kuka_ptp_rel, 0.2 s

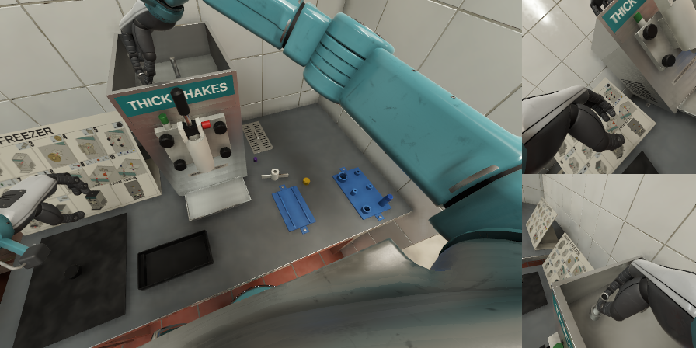R joints 96 5 -64 57 79 -69 26, 611 67 1123, -17 31 -93, 86 50 1, 4, tips 15 34 124, 16 60 125, 7 45 64. L joints 32 80 -40 140 25 -53 64, 449 278 969, 31 -5 -95, -94 16 -31, 36, tips 16 -21 124, 24 -72 125, 6 -72 125. Torso joints 301. Base. Camera 138 -25 1345, 53 -20 -82, -35 -94 0

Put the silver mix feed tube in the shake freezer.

R: PTP_REL {A1 -0.52, A2 0.22, A3 -0.12, A4 0.47, A5 -0.26, A6 0.33, A7 0.12}
R: GRIP(0.0)
L: PTP_REL {A1 0.03, A2 -0.06, A3 0.00, A4 0.01, A5 0.01, A6 -0.08, A7 -0.04}
